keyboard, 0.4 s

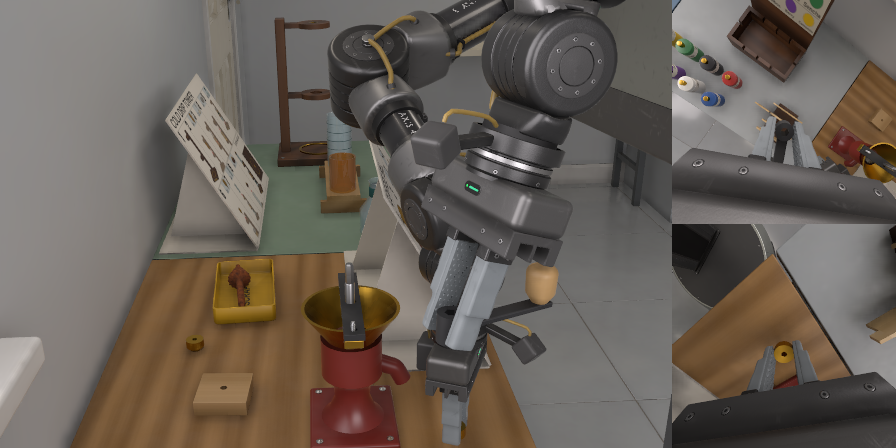R 127 579 779, 0 100 0, -36 0 -93, 25. L 80 302 532, -32 94 -15, -42 0 91, 23. Base. Camera 618, -1 38 93, 100 3 0

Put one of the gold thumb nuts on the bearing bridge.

R> a27 r88 s3 q8 x25 L> x23
